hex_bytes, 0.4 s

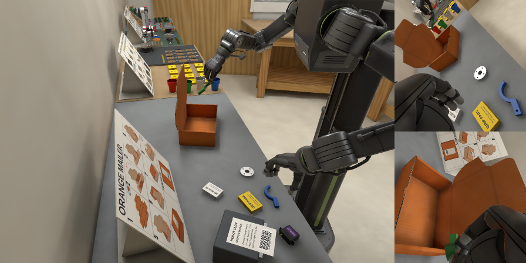R 61 475 1096, -23 96 18, -63 0 -78, 0, tips 11 33 103, 15 48 107, 4 40 102, -11 38 102, -23 40 92. L 226 505 494, -13 99 -3, 39 2 -92, 56, tips 13 -5 105, 18 -74 105, 3 -74 105, -10 -74 102, -24 -76 92. Base. Camera 1463, 0 57 82, 100 1 0

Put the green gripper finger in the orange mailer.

9CDBCF8497F88207C3FFF7FB8137F280181B80B7FF7FD804800800800800800800853A959107E47B57554DF800800800800800800800800800800800800800800800800800800
